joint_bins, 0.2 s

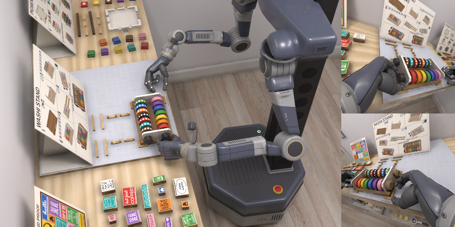R joints 67 8 -73 100 54 -58 15, 467 -28 46, -5 82 -57, 100 6 0, 30, tips 15 24 124, 24 70 125, 7 69 125, -10 40 66, -21 39 60. L joints 93 37 -86 91 90 -58 7, 471 233 48, 3 -84 -54, -99 -9 8, 15, tips 16 -26 124, 16 -68 125, 6 -44 72, -10 -41 64, -21 -39 58. Torso joints 545. Base. Camera 578 1304 1476, -8 -64 -77, -99 14 -2

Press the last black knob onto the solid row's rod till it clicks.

128 128 128 128 128 128 128 80 128 128 128 128 128 128 128 128 128 128 128 128 128 128 128 128 129 130 126 130 126 126 1 128 126 127 128 130 127 128 128 127 128 128 127 128 128 126 128 128 128 128
